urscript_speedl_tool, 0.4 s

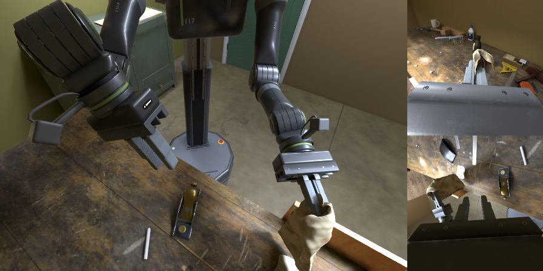R -63 285 199, 47 86 -19, -81 50 31, 24. L 226 372 144, 9 18 -98, -100 0 -10, 3. Camera 618, 2 74 67, 100 -2 0

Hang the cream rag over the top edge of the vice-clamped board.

speedl(in_tool([0.049, 0.120, -0.059, 0.00, 0.00, 0.00]), a=5) # right
rq_move(199) # right
speedl(in_tool([-0.028, -0.096, 0.023, 0.66, 0.00, -0.11]), a=5) # left
rq_move(255) # left
